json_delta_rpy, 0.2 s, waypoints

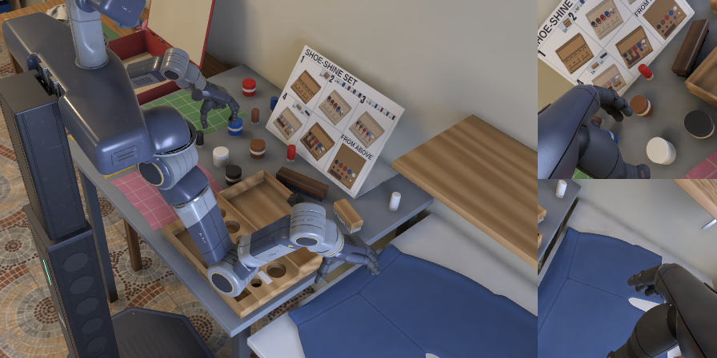R 329 -521 224, 0 0 -100, 98 -17 0, 96, tips 15 -12 123, 21 106 124, 4 106 125, -13 107 122, -28 104 102. L 414 132 175, 0 0 -100, -98 22 0, 65, tips 15 -7 125, 24 -87 125, 6 -88 125, -10 -40 65, -22 -39 59. Base. Camera -339 -1125 1290, 44 59 -67, 82 -57 4

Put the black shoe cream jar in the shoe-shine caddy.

{"right": {"position": {"x": 0.6, "y": 0.4, "z": -0.2}, "rotation": {"roll": -0.2, "pitch": 0.1, "yaw": 0.3}}, "left": {"position": {"x": -1.5, "y": -67.3, "z": -31.6}, "rotation": {"roll": -0.4, "pitch": 0.3, "yaw": -6.0}, "grip": 0.71, "thumb": {"thumb_x": 0.0, "thumb_y": 2.2, "thumb_z": 0.3}, "index": {"index_x": 0.0, "index_y": -2.0, "index_z": 0.0}, "middle": {"middle_x": 0.1, "middle_y": 0.6, "middle_z": 0.0}, "ring": {"ring_x": -0.2, "ring_y": -0.6, "ring_z": 0.5}, "little": {"little_x": 0.8, "little_y": 0.0, "little_z": 0.0}}, "base": {"forward": 0.8, "left": 0.0, "turn_left": 0.0}}
